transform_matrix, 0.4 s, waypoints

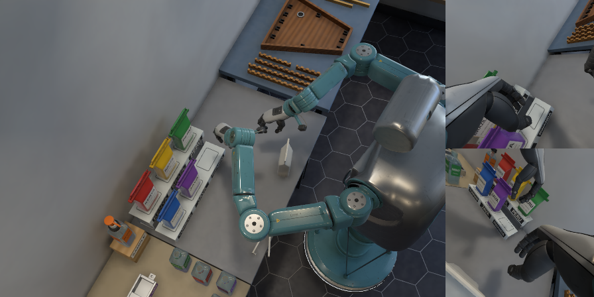R 485 99 203, -1 6 -100, 84 55 3, 28, tips 15 26 124, 21 69 126, 5 68 125. L 562 268 252, 1 0 -100, -99 11 -1, 24, tips 15 -27 125, 21 -66 125, 5 -66 125. Base. Camera 17 760 1641, 34 -30 -89, -74 -67 -6
right matrix: -0.546 0.838 -0.010 0.485 0.836 0.545 0.063 0.099 0.058 0.026 -0.998 0.203; gripper: 0.028; thumb: 0.015 0.026 0.124; index: 0.021 0.069 0.126; middle: 0.005 0.068 0.125
left matrix: -0.106 -0.994 0.006 0.562 -0.994 0.106 -0.005 0.268 0.004 -0.006 -1.000 0.252; gripper: 0.024; thumb: 0.015 -0.027 0.125; index: 0.021 -0.066 0.125; middle: 0.005 -0.066 0.125
base: 0.000 0.000 0.000

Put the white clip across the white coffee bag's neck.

right matrix: -0.546 0.838 -0.010 0.486 0.836 0.545 0.062 0.099 0.058 0.026 -0.998 0.203
left matrix: -0.527 -0.850 -0.005 0.514 -0.850 0.527 -0.012 0.281 0.012 -0.002 -1.000 0.222
